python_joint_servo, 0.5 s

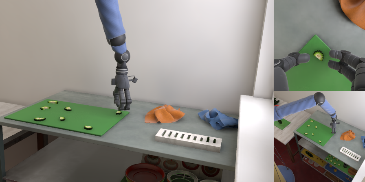R joints 22 112 -86 89 -27 21 -90, 170 -1010 37, 0 0 -100, -99 16 0, 46, tips 0 -35 158, 15 33 160, -15 33 160. Torso joints 863. Base. Camera -1106 -301 515, 82 -51 -26, -52 -85 5
arm.servo_j([0.388, 1.957, -1.504, 1.555, -0.479, 0.367, -1.564])
arm.gripper.move(0.046)
arm.move_thumb(0.000, -0.035, 0.158)
arm.move_index(0.015, 0.033, 0.160)
arm.move_middle(-0.015, 0.033, 0.160)
torso.move(0.863)
base.move(0.000, 0.000, 0.000)

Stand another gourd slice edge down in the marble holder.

arm.servo_j([0.387, 1.928, -1.517, 1.533, -0.464, 0.361, -1.552])
arm.gripper.move(0.037)
arm.move_thumb(0.000, -0.031, 0.158)
arm.move_index(0.015, 0.029, 0.160)
arm.move_middle(-0.015, 0.028, 0.160)
